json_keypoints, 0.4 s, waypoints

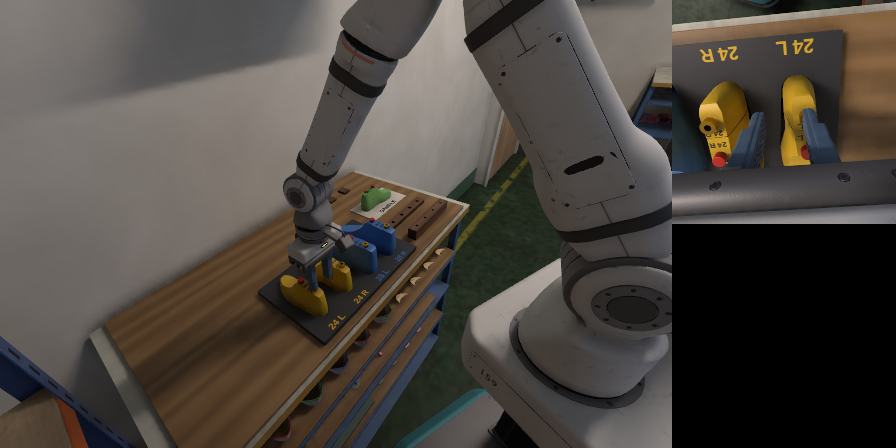R 305 -367 108, 2 1 -100, 94 35 2, 34. Base. Camera 462 78 589, -34 -74 -58, -88 47 -8
{"arm": {"points": [302.6, -367.8, 228.3, 279.7, -376.3, 107.7, 330.2, -357.4, 108.9]}, "base": [0.0, 0.0, 0.000]}

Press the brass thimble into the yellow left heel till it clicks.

{"arm": {"points": [307.5, -370.1, 267.3, 282.5, -379.9, 147.3, 332.9, -361.1, 147.3]}, "base": [-0.1, 0.0, 0.000]}
